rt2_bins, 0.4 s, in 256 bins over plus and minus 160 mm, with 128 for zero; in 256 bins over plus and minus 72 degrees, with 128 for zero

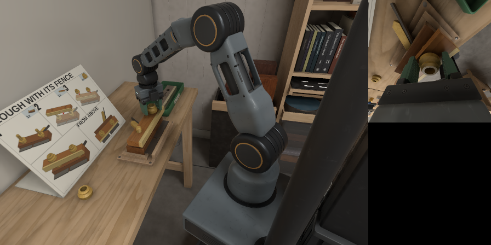R 510 -68 116, -1 0 -100, -34 -94 0, 52. Base. Camera -30 461 580, 47 -66 -59, -82 -57 -2

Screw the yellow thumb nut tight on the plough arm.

0 128 128 128 128 127 70 175 128 128 128
